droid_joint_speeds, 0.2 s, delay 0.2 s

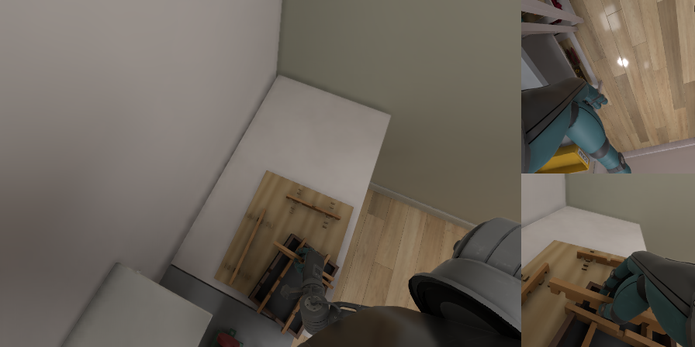R joints -44 15 -40 108 -66 -73 139, 157 -154 118, 35 10 -93, 37 -93 4, 7, tips 15 35 124, 24 56 125, 7 57 125, -10 42 57. L joints -53 16 -68 87 -33 -92 43, -337 129 158, -62 72 -32, -32 13 94, 96, tips 15 12 123, 21 -106 124, 4 -106 125, -13 -107 122. Torso joints 682. Base. Head -35 69. Camera 206 -32 970, 30 -21 -93, -57 -82 0

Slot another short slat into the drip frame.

[0.10, -0.27, -0.31, -0.46, -0.20, -0.26, 0.36, 1.00, 0.000, 0.000, 0.000, 0.000, 0.000, 0.000, 0.000, 0.000, 0.000, 0.000, 0.000, 0.000, 0.01, -0.01, 0.00, -0.02, 0.01, 0.02, 0.00, 0.00, 0.000, 0.000, 0.000, 0.000, 0.000, 0.000, 0.000, 0.000, 0.000, 0.000, 0.000, 0.000, 0.007, 0.000, 0.000, 0.00, 0.00, 0.00]
